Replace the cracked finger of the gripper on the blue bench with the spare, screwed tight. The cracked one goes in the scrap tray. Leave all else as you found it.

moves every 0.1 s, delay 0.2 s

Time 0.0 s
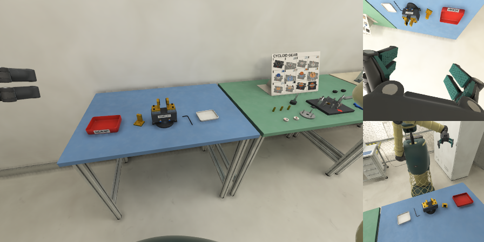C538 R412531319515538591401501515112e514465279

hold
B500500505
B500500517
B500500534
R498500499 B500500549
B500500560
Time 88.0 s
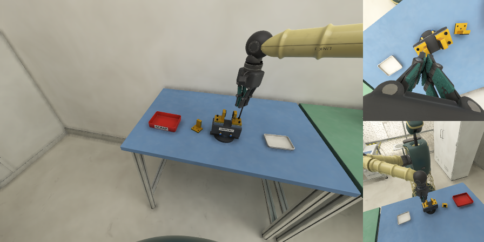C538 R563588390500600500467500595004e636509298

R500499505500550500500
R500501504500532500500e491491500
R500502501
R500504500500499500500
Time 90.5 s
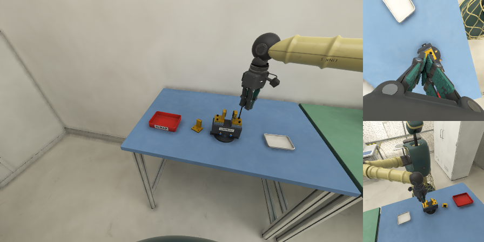C538 R568589389500600501425500434004e648528298

R502503506500448499500e502514507
R501503506500448499500e501514508
R500503506500448499500e500512508
R499503506500448499500e499511508
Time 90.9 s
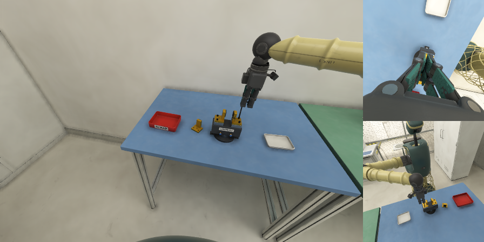C538 R569589391499600500492500400004e649533301

R498503506500448499500
R497503505500448499500
R495503504500447499500
R494503503500446499500
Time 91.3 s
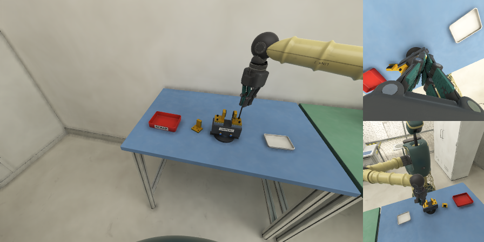C538 R569589394499600500564500423004e648537304

R494503502500446499500
R494503501500446500500e499511507
R494503500500449500500e500512506
R496503500500468500500
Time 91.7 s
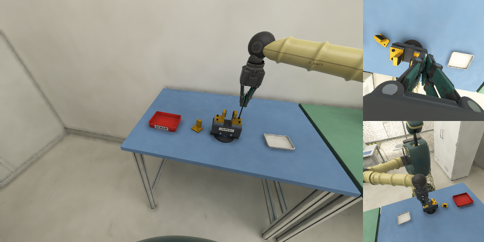C538 R566589395500600500600500491004e647540307

R498503500500488499500
hold
R500503500501499500500
hold
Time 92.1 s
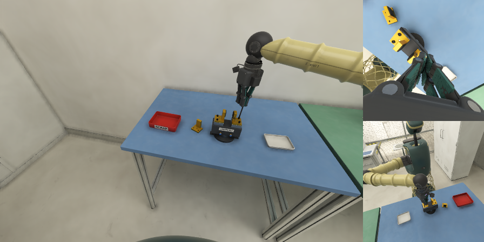C538 R565589395500600500596500529004e647542308

hold
R500496500
R498490502500501500500
R491489510500507500500
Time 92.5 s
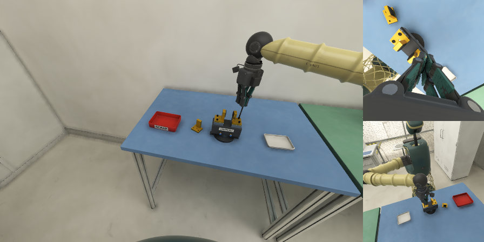C538 R565588395500600500595500530004e647542308

R482493519500514499500
R475498522500517499500
R474499518500518500500
R475499509501518500500
